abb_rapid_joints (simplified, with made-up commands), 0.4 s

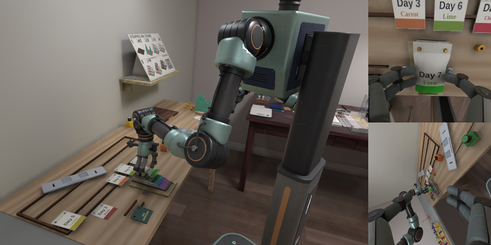R joints -29 13 139 60 -73 130, 331 -74 251, 35 79 -50, -30 -41 -86, 67, tips 0 -43 142, 12 41 143, -12 41 143. L joints -12 26 107 27 -96 120, 346 348 54, -5 -2 -100, 38 -92 0, 49, tips 0 34 132, 12 -31 130, -12 -31 130. Torso joints 833. Base. Camera -298 845 615, 63 -68 -39, -72 -69 5
T_ROB_R: MoveAbsJ [-29.3,12.5,138.9,60.5,-72.6,130.4], v10, fine, tool0;
T_ROB_R: g_MoveTo 67.0;
T_ROB_R: Set_thumb [0.0,-42.9,141.6];
T_ROB_R: Set_index [11.5,41.0,143.4];
T_ROB_R: Set_middle [-11.5,41.4,142.9];
T_ROB_L: MoveAbsJ [-11.6,26.4,107.0,27.3,-96.5,120.2], v10, fine, tool0;
T_ROB_L: g_MoveTo 48.6;
T_ROB_L: Set_thumb [0.0,34.3,132.3];
T_ROB_L: Set_index [11.5,-31.2,130.4];
T_ROB_L: Set_middle [-11.5,-31.5,129.8];
Set_torso [833.3];
Set_base [0.0,0.0,0.0];

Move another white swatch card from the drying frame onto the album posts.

T_ROB_R: g_MoveTo 66.9;
T_ROB_R: Set_thumb [0.0,-42.6,141.3];
T_ROB_R: Set_index [11.5,40.8,142.6];
T_ROB_R: Set_middle [-11.5,41.3,143.0];
T_ROB_L: MoveAbsJ [-13.5,25.7,106.8,25.4,-92.5,119.8], v30, fine, tool0;
T_ROB_L: g_MoveTo 45.9;
T_ROB_L: Set_thumb [0.0,33.0,132.7];
T_ROB_L: Set_index [11.5,-30.7,130.6];
T_ROB_L: Set_middle [-11.5,-29.6,129.1];
Set_base [0.1,0.0,0.0];
